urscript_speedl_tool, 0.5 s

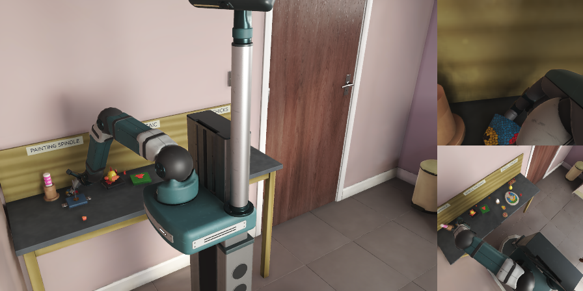R -687 908 1478, -66 75 -6, -8 1 100, 22, tips 15 21 124, 15 72 125, 6 43 70. Base. Camera 924, 0 42 91, 100 0 0

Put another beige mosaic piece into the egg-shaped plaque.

speedl(in_tool([0.012, -0.001, -0.011, 0.00, 0.00, 0.00]), a=5)
rq_move(236)
set_thumb([0.000, 0.000, 0.000])
set_index([0.000, 0.000, 0.000])
set_middle([0.000, 0.000, -0.007])
set_base([0.000, 0.000, 0.000])
